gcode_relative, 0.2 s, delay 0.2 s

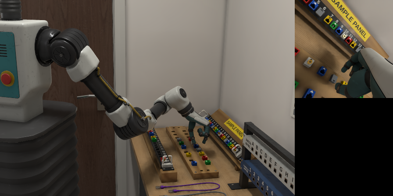R 441 -550 74, -13 -5 -99, 40 -92 -1, 16, tips 15 25 125, 15 68 126, 6 44 74, -10 40 66, -21 40 60. Base. Camera -981 -706 677, 93 25 -28, 26 -96 1

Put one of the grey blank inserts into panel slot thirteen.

G91 G1 X-0.8 Y-0.2 Z-1.0
